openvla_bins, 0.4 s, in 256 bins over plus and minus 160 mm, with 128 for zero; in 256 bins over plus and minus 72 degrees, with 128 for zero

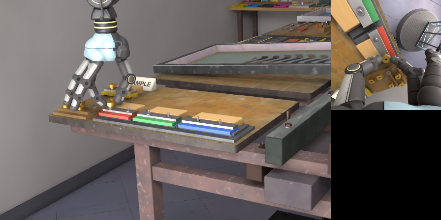R -146 -33 1466, 4 96 27, -89 15 -43, 20, tips 0 -22 176, 30 108 169, 0 21 178, -30 108 169. Base. Camera 431, -6 -96 -28

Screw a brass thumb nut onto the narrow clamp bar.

128 128 128 126 90 117 39 128 125 128 128 128 128 128 131 128 128 128 128 128 128 128
